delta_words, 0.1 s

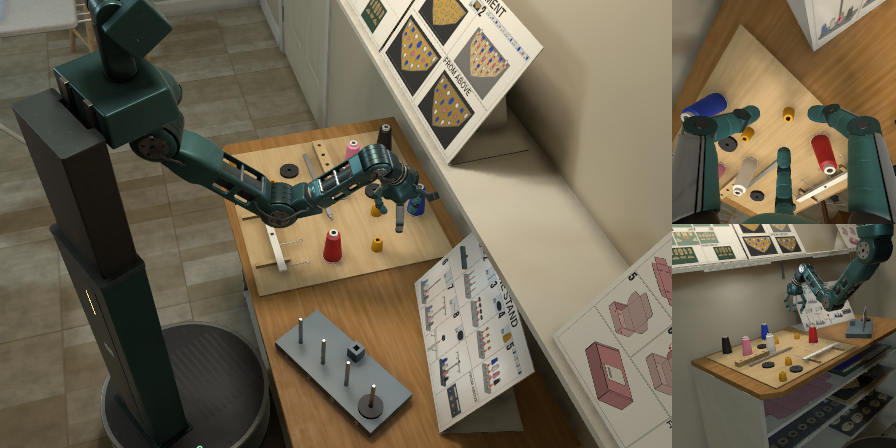R 208 1272 1196, 8 100 4, -87 9 -48, 65, tips 0 -41 152, 35 20 152, -35 20 152. Base. Camera 1440, 3 74 67, 100 -4 0

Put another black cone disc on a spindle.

R right 3 down 16 away 52 ccw 4 tipleft 1 close 1t500500500i500500500m500500500 B500500500
